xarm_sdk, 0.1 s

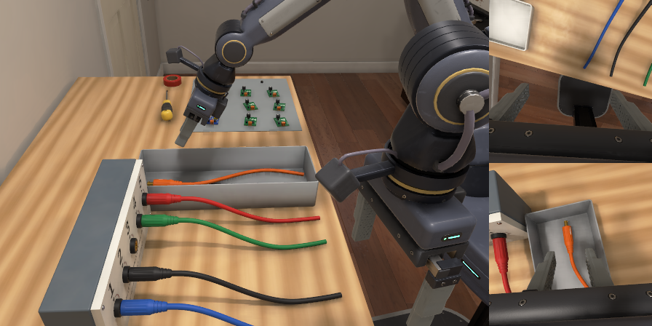R 607 -327 147, 45 -14 -88, -31 -95 0, 40. L 437 163 246, 0 0 -100, 0 -100 0, 110. Camera 660 405 591, -20 -79 -58, -97 23 1
right.set_servo_cartesian([607.4, -327.0, 147.4, -179.8, -28.2, -18.1])
right.set_gripper_position(307)
left.set_servo_cartesian([436.8, 162.7, 245.6, -179.9, 0.2, 0.0])
left.set_gripper_position(850)

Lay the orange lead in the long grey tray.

right.set_servo_cartesian([600.1, -326.6, 168.9, -180.0, -28.0, -18.2])
right.set_gripper_position(311)
left.set_servo_cartesian([437.1, 162.6, 245.6, -180.0, 0.1, 0.0])
